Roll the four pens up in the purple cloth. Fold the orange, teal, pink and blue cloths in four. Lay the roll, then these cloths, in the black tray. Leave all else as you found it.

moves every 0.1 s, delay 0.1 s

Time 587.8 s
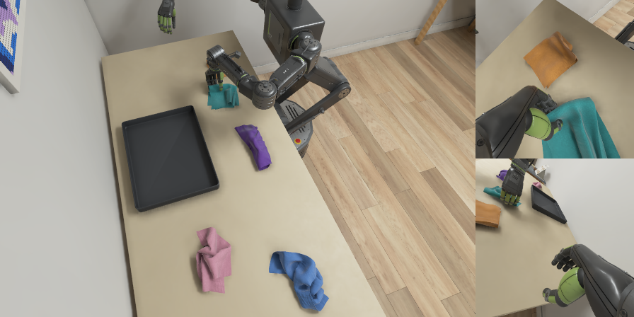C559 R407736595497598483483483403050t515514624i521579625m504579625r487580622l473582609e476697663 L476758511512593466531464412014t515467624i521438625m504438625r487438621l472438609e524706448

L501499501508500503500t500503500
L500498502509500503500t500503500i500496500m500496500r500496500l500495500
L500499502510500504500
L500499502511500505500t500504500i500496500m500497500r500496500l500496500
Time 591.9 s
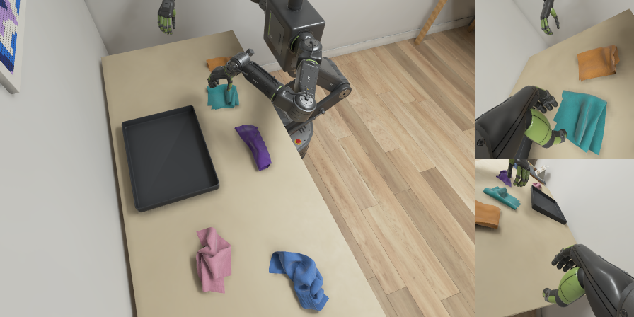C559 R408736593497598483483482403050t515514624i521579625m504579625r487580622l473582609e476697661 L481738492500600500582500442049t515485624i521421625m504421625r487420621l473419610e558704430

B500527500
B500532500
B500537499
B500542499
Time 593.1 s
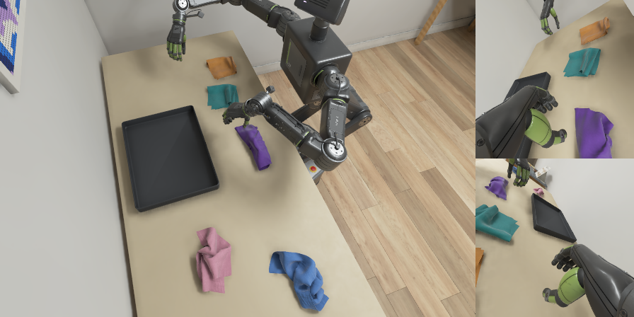C559 R429736535497598483482483403050t515514624i521579625m504579625r487580622l473582609e499697600 L502738434500600500581500442049t515485624i521421625m504421625r487420621l473419610e580704368

B499571500
B500573499
B500574499
B500574499
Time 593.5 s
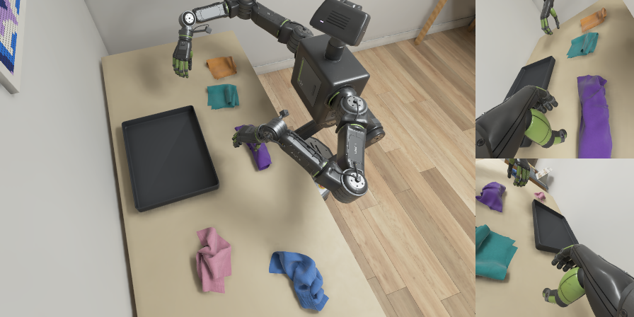C559 R438736510497598483482483403050t515514624i521579625m504579625r487580622l473582609e507697578 L511738408500600500581500442049t515485624i521421625m504421625r487420621l473419610e588704346

B500574500
B500574500
B500573499
B500572499
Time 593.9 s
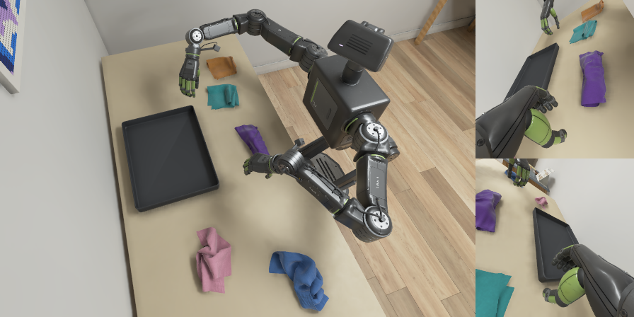C559 R449736479497598483482483403050t515514624i521579625m504579625r487580622l473582609e518697547 L522738378500600500581500442049t515485624i521421625m504421625r487420621l473419610e598704316

B500570500
B500568500
B500565499
B500562499
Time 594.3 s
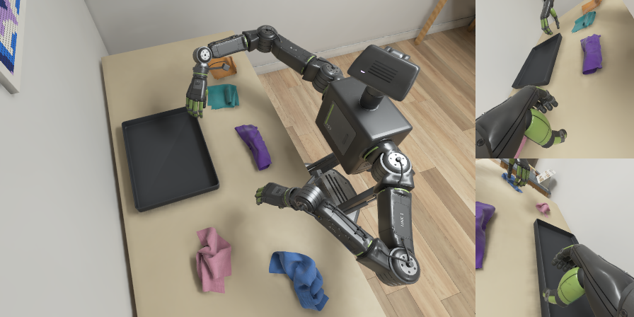C559 R460736450497599483482483403050t515514624i521579625m504579625r487580622l473582609e529697518 L532738348500600500581500442049t515485624i521421625m504421625r487420621l473419610e608704287

B500559500
B500556500
B500552499
B500548499
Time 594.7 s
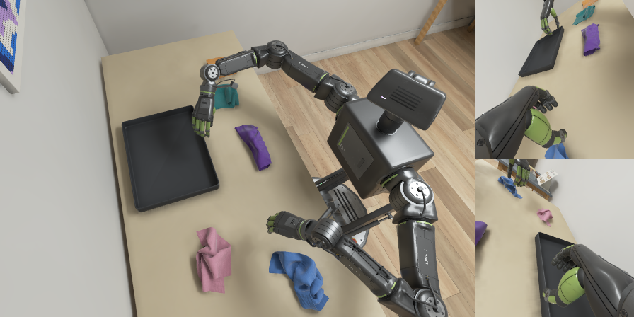C559 R468736426497599483482483403050t515514624i521579625m504579625r487580622l473582609e537697494 L541738324500600500581500442049t515485624i521421625m504421625r487420621l473419610e617704262

B500544500
B500539500
B500534500
B500528500
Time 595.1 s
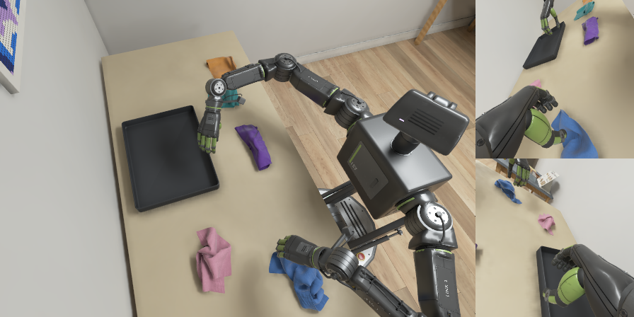C559 R475736406497599483482483403050t515514624i521579625m504579625r487580622l473582609e545697472 L548738304500600500581500441049t515485624i521421625m504421625r487420621l473419610e624704240

B500523500
B500518499
B499513500
B499507500
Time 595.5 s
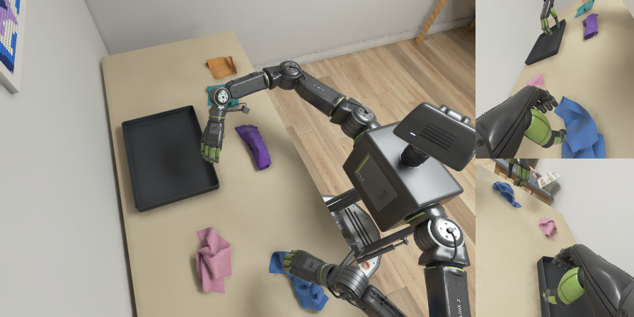C559 R478736398497599483482483403050t515514624i521579625m504579625r487580622l473582609e547697466 L550738296500600500581500441049t515485624i521421625m504421625r487420621l473419610e626704234

hold
hold
hold
hold
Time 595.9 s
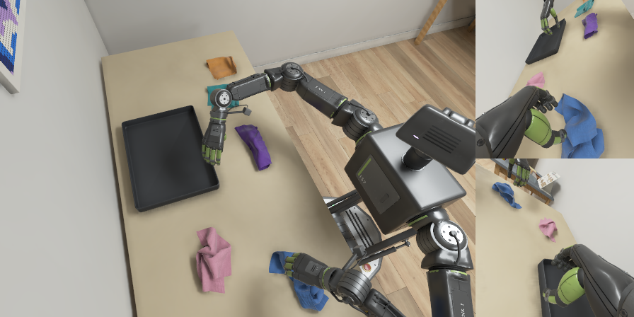C559 R479736396497598483481483403050t515514624i521579625m504579625r487580622l473582609e548697464 L551738294500600500581500441049t515485624i521421625m504421625r487420621l473419610e627704232

hold
R500499493501502500500 L495499498500499500500
R499500485501504500500 L488500497500498500500
R497501476501506499500 L480501496500497501500
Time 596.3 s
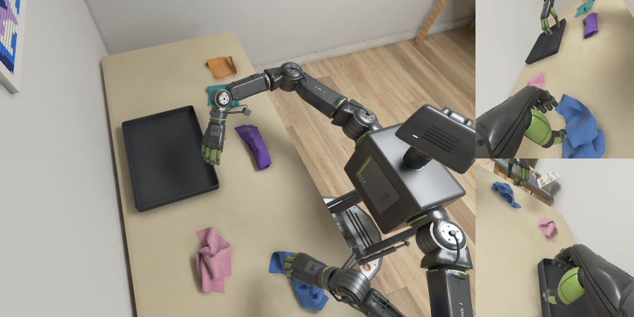C559 R479736394497599484480483404050t515514624i521579625m504579625r487580622l473582609e547697463 L549738294500600500582500442049t515485624i521421625m504421625r487420621l473419610e625705233

R496502471502507499500 L475501495500496501500
R496501468502508499500 L473501495501495501500
R496501467502509499500 L473501495501495501500
R496502468502509500500e490488481 L474500495500496501500
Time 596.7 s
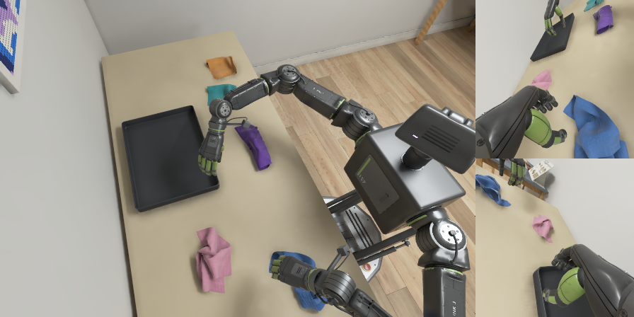C559 R477737384497599486470486406050t515514624i521579625m504579625r487580622l473582609e544695458 L539739292500600501585501447049t515485624i521421625m504421625r487420621l473419610e619705234

R496501468502508500500e490488479 L473500494500496501500
R497501468502508499500 L473500494500495501500
R496502468502508499500 L473501495500495501500
R496502468502509500500 L473501495500495501500e481498509
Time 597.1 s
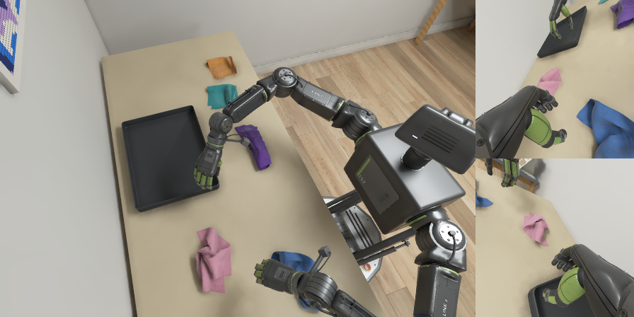C559 R474738370497599490458489410050t515514624i521579625m504579625r487580622l473582609e539691449 L527740290499600501588501452049t515485624i521421625m504421625r487420621l473419610e611706237

R496502468502509500500 L473501495500496501500e482497509
R496501468502508499500 L473500495500496501500
R496502468502508499500 L473501495500495501500
R496502468502509499500 L473501494500495501500
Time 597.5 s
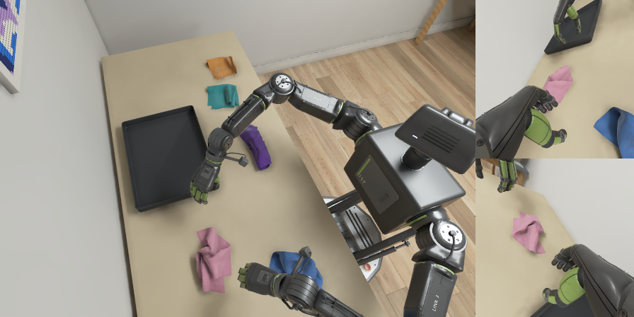C559 R472740354497600494446493416050t515514624i521579625m504579625r487580622l473582609e534686434 L513741288498600501591502459049t515485624i521421625m504421625r487420621l473419610e601705243

R496502470502508499500 L474501495500496501500
R497501476502506500500e497493470 L479500496500497501500
R498501483502505500500 L485499498500497501500
R500499491 L493498499
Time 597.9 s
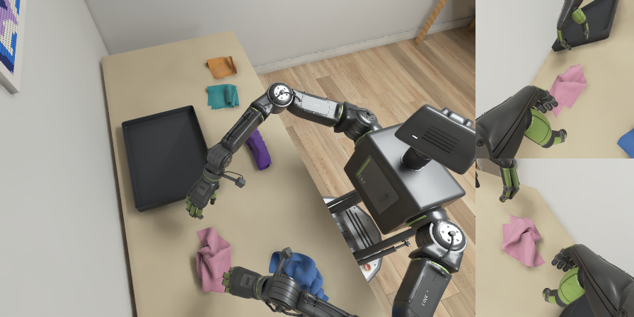C559 R470741343498600497438496422050t515514624i521579625m504579625r487580622l473582609e533684424 L503742286498600501593503464049t515485624i521421625m504421625r487420621l473419610e596706247

hold
hold
hold
hold
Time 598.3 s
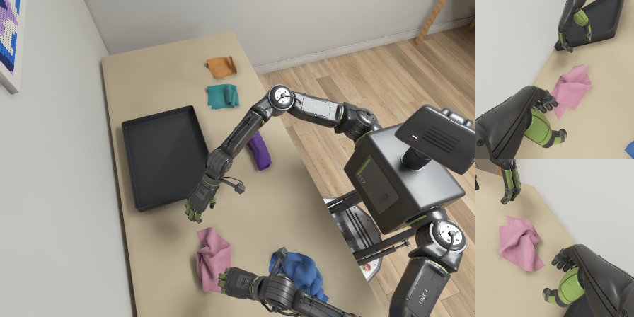C559 R469741341498600498436497424050t515514624i521579625m504579625r487580622l473582609e533683420 L501741286497600501594503465049t515485624i521421625m504421625r487420621l473419610e594706248

R501500498500504500500 L503498500501497501500
R502501497500508500500 L506497500502494501500i500501500m500501500r500501500
R504502494500513500500 L510496500503490501500
R505503494500517500500t500501500r500499500l500499500 L512494501504487501500t500499500m501500500l500501500
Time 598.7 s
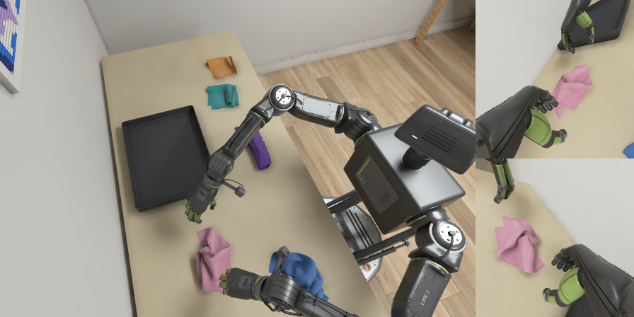C559 R470742339498600498427497432050t515514624i521579625m504579625r487580622l473582609e533681418 L503741286496600504596505474048t515485624i521422625m504422625r487421621l473419610e597706246

R505503492500518500500e502492485 L512494500504486501500m500501500r500501500
R504504493501518500500e500499486 L512494500504486501500m500500501r500501500
R504505493501518500500e499502485 L512495501505486501500t500495500i500503500m500501500
R504504493500518500500t500501500m500499500e500501484 L512494501505486501500t500499500i500501500r500501500l500501500
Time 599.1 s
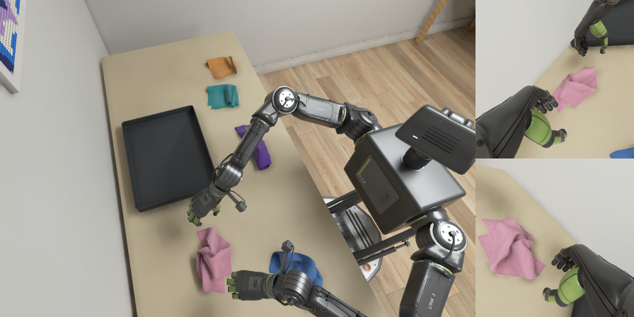C559 R471743336497600499413497450049t515515624i521579625m504579625r487579622l473581609e534678414 L507739286493599508599508493047t515484625i521422625m504422626r487422622l473420609e601705243

R504503493500519500500i500499500e501501481 L512494501504486500500t500495500i500503500m500502500r500501500
R504503493500519500500t500501500e501502480 L513494500504486500500t500499500i500501500m500501500r500502500l500502500e508495496
R503503493500518500500e501503479 L513495501505487501500t500501500m500501500
R503503493500518500500e500506479 L512494501505486501500t500501500m500501500
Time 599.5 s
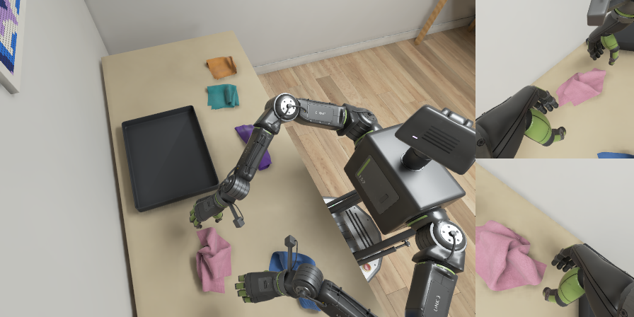C559 R473745332497600499402497479047t515516624i521578625m504578625r487579622l473581609e534679404 L513737286489598514598509517042t515481625i521425625m504423625r487423622l473421609e606703240

R504503493500518500500e499511480 L512494501504486501500
R504504493501518500500t500501500m500499500r500499500l500499500e500514479 L512494501504486501500t500499500i500501500r500501500l500501500
R504504493501518500500e500516478 L512495501504486501500m500501500
R504503493500517500500e501514479 L512494501504487501500t500499500r500501500l500501500
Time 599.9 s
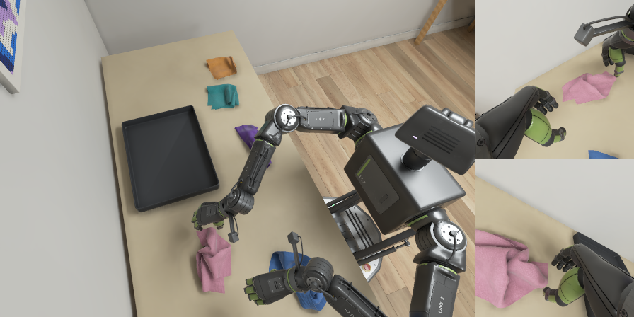C559 R474747329497600500400497503047t515516624i521578625m504578625r487579622l473581609e534682398 L517735286484597517593509536042t515482625i521425625m504424625r487424622l473422609e608703239

R503503495500514500500e502511481 L510495502504489500500m500501500
R502502497500510500500 L508497502503492500500
R501500499500506500500 L504498502501496500500
R501499501
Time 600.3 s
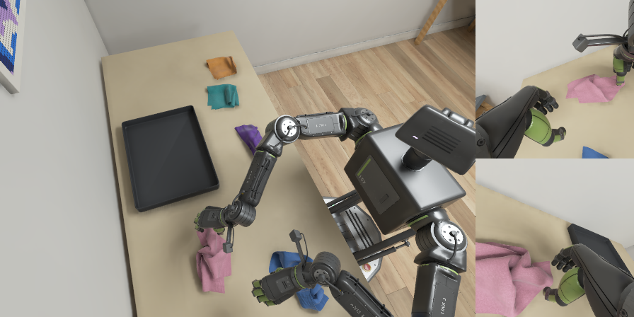C559 R475749327497600501403497523046t515517624i521578625m504577625r487578622l473580609e535687390 L521733286481596519586507550041t515481625i521425625m504425625r487425622l473423609e609702238

hold
hold
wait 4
R500499502 L500498502
hold
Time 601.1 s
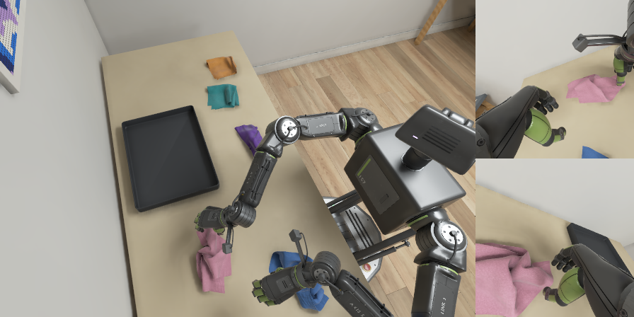C559 R475749327497600501403497523046t515517624i521578625m504577625r487578622l473580609e535687390 L521733286481596519587507550041t515481625i521425625m504425625r487425622l473423609e609702239

hold
L501499502
hold
R501501501
R501503501
R501507500
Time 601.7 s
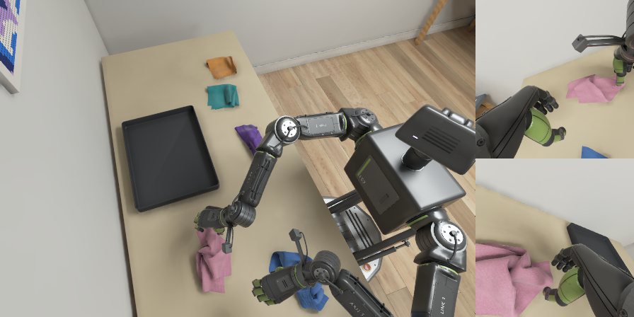C559 R475749327497600501403497523046t515517624i521578625m504577625r487578622l473580609e535687390 L521733286481596519587507550041t515481625i521425625m504425625r487425622l473423609e609702239

R500510500
R500512500
R500512500
R500511500
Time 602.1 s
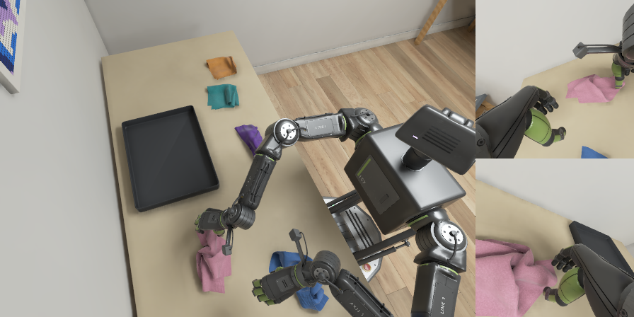C559 R475753326497600501403497523046t515517624i521578625m504577625r487578622l473580609e534689389 L521733286481596519587507550041t515481625i521425625m504425625r487425622l473423609e609702239

R501509501
R501507501
R501506501
R500504501
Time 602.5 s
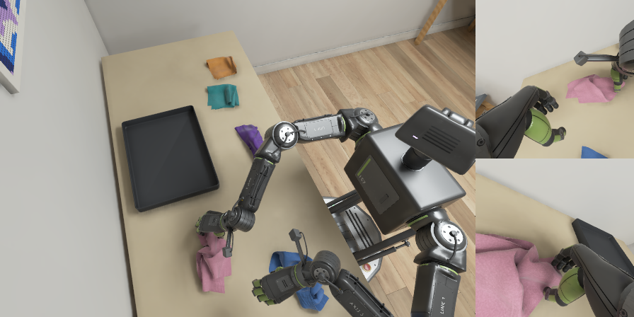C559 R475758326497600501403497523046t515517624i521578625m504577625r487578622l473580609e534693388 L521733286481596519587507550041t515481625i521425625m504425625r487425622l473423609e609702239

R501503501
R501504501t500499500
hold
Rm501501500
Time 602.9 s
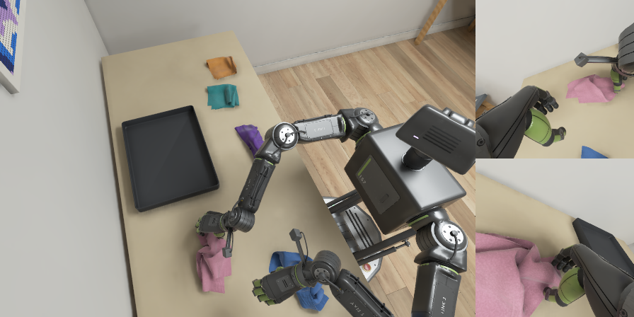C559 R475759326497600500403497523046t515516624i521578625m504577625r487578622l473580609e534693388 L521733286481596519587507550041t515481625i521425625m504425625r487425622l473423609e609702239

hold
hold
R501503502t501500501
R501502502m500501500
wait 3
Rt500504499i500499500m499499500r500495500l500495500
Rt501511499i500495500m500498500
R501503501t501517497i500492499m500496499
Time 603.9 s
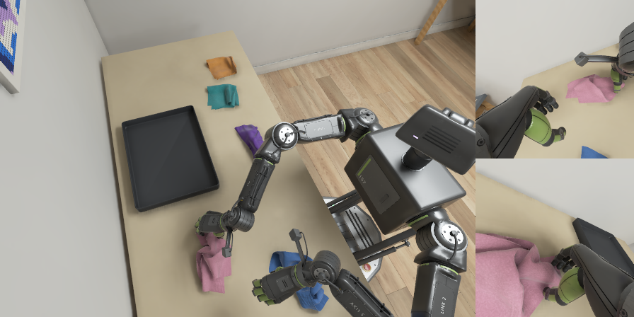C559 R475759326498600500403498523047t515516625i521578625m504578625r487577622l473579609e534693389 L521733286481596519587507550041t515481625i521425625m504425625r487425622l473423609e609702239

Rt501517497i500491499m500495499r500497500l500497500
Rt501514497i500492499m500494499r500496500l500496500
Rt500507499m500495500r500495500l500495500
Rt500500501r500495500l500495500
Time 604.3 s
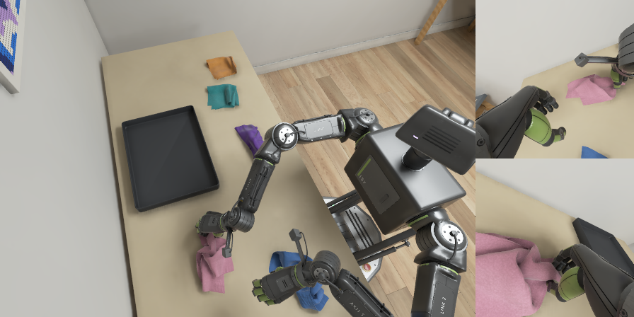C559 R474759326497600500403497523019t516536621i521568624m504572624r487571622l473573609e534693388 L521733286481596519587507550041t515481625i521425625m504425625r487425622l473423609e609702239

Rt499496502i500499501m500498501r500495500l500495500
Rt499495502i500500501r500496500
Rt499495501i500501501r500498500
Rt500494501i500502500r500502500l500501500
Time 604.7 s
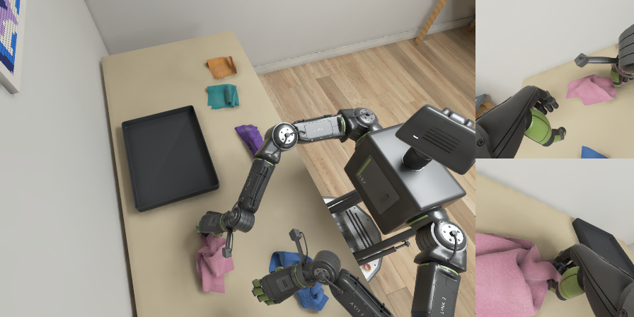C559 R474759326497600500403497523018t516534623i521566625m504569624r487566622l473568609e534693388 L521733286481596519587507550041t515481625i521425625m504425625r487425622l473423609e609702239

R502502501t500491502i500503501m500501501r500505500l500504500
Rt500491502i500504501r500505500l500505500
Rt500494502i500500501m500499501r500501500l500501500
Ri500499500m500498500
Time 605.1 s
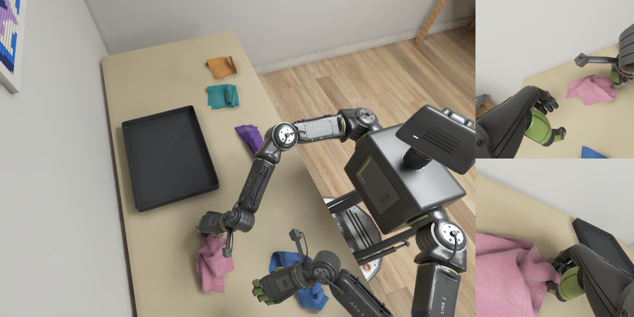C559 R474759326497600500403497523024t515529624i521568625m504569625r487569622l473571609e534693388 L521733286481596519587507550041t515481625i521425625m504425625r487425622l473423609e609702239

Rt500501500i500498500m500499500r500493500l500494500
Rt500509498i500495499m500498499l500494500
Rt501515496i500492498m500496499
Rt501514496i500492498r500498500
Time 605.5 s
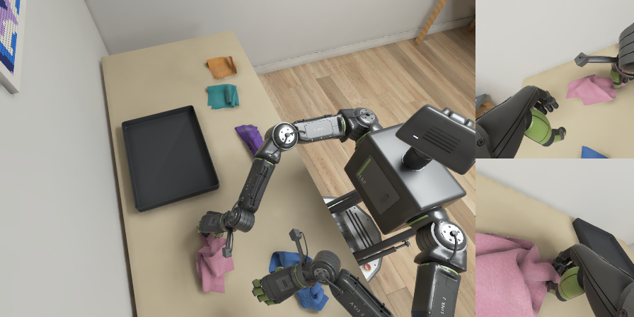C559 R475759326497600500403497523019t515532623i521565625m504567625r487564622l473566609e534693388 L521733286481596519587507550041t515481625i521425625m504425625r487425622l473423609e609702239

Rt501510497i500494498m500497499r500498500l500498500
Rt500506498i500496499m500498500r500498500
Rm500498500r500498500l500498500
Ri500497499r500498500
Rt500504499m500498500l500498500
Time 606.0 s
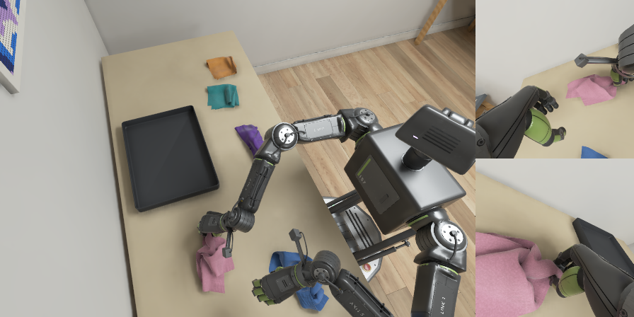C559 R474759326497600501403497523002t516544620i521559623m504562623r487561622l473563609e534693388 L521733286481596519587507550041t515481625i521425625m504425625r487425622l473423609e609702239

Ri499496499
Rr500499500
Rr500499500l500499500
Rt501505498i500495499m500499500r500498500
hold
Rl499499500
Rm500499500
hold
Rl500499500
Ri500495499m500499500
hold
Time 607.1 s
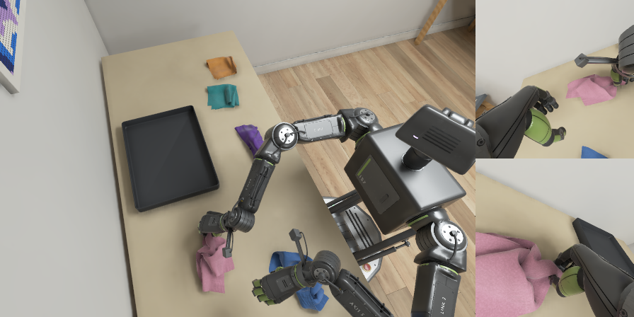C559 R474759326497600500403497523000t516544621i521558624m504559624r487557622l472559609e534693388 L521733286481596519587507550041t515481625i521425625m504425625r487425622l473423609e609702239

Rt501506498
Rm500498500r500499500
Ri499495499
R502499501t501507498l500499500 Lm500501500r500501500l500501500
R502495501i500494499r500499500 L501499501501499500500
R502488502i500493498m500498500r500499500e502490500 L502499501501497501500t500496500i500502500r500501500
R503480502500500501500t501508497r500498500l500498500e502486501 L503498502502496501500t500499500i500501500
R504476502501500502500t501509497m500497499 L504498503503495502500t500497500i500502500m500501500r500501500l500501500
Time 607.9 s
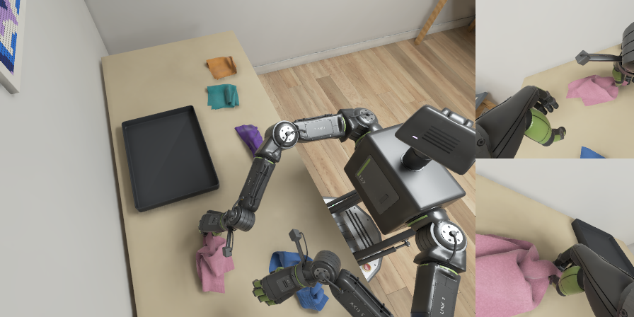C559 R475756326497600501403497523000t516544622i521558625m504559624r487556622l472558609e534691389 L521733286480596520585507552038t515479625i521426625m504426625r487426622l473423609e609702239

R504477502501500502500 L504498503503495502500t500501500
R504477502500500502500i499493498 L503499503502495502500t500499500m500501500r500501500l500501500
R505478502i499492497r500499500 L503498503502495502500r500501500l500501500
R505475503500499502500m500497499l500499500 L504498503503494503500i500501500m500501500r500501500l500501500
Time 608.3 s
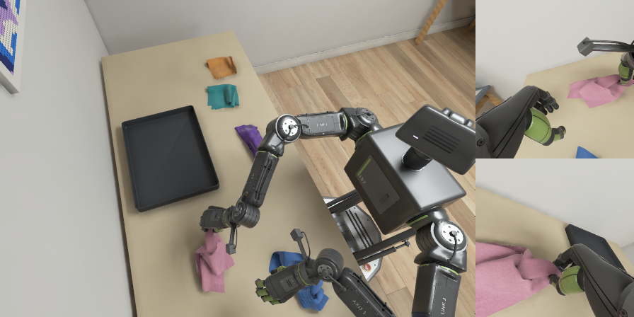C559 R477746327494600501403494523000t516544622i521558625m504558624r487555622l472557609e535685390 L522733287475594522581507559036t515479625i521428625m504427625r487426622l472424609e609703238

R507471503501499503500t501509496 L504498504504492504500r500501500l500501500
R508467503501499503500e506480504 L505498505505491504500t500499500m500501500r500501500l500501500
R509467503501499503500e507479504 L505498506505491504500m500501500r500501500l500501500
R510468503500499503500e506481506 L505497506504491505500t500496499i500502500r500501500l500501500
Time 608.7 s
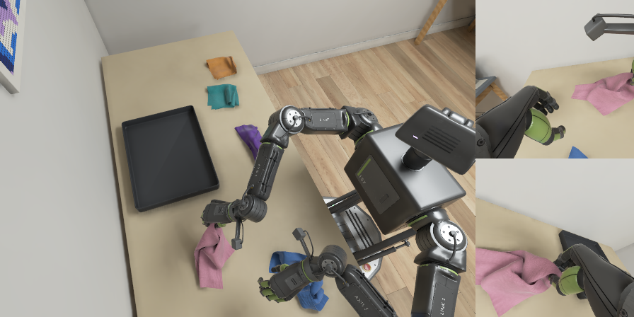C559 R479734328490599503403490522000t516544622i520558625m504558624r487554622l472556609e537678393 L524733288468591525573507568035t515478625i521429625m504428625r487428622l472426609e610704238

R511468502500498503500e506483506 L504497506504491505500t500499500i500501500m500501500r500501500l500501500
R511468503501498503500e507483506 L504498507504491505500t500497500i500501500r500501500l500501500
R511468503501498503500e508483505 L505498507504491505500t500501500m500501500
R511467503500498503500 L505498507504491506500t499500500m500501500r500501500l500501500
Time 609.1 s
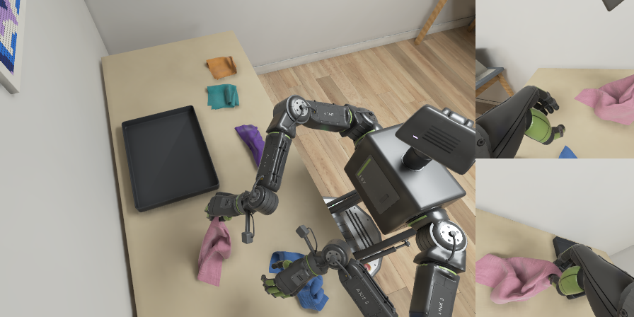C559 R484720328485599503403485519000t516544622i520558625m504558624r487554622l472556609e540670396 L525732291457587525562508578031t515476624i521430625m504429625r487429621l472427609e608705239

R511468502500498503500 L504498507504492506500t500501500
R511469502501498503500 L504498507504493505500t500497500i500501500r500501500l500502500
R510470502501498504500 L504498507503493504500t501492498i500504499m500501499l500501500
R510471502500498504500 L503498507503493504500t500498500i500501500m500501500r500501500l500501500
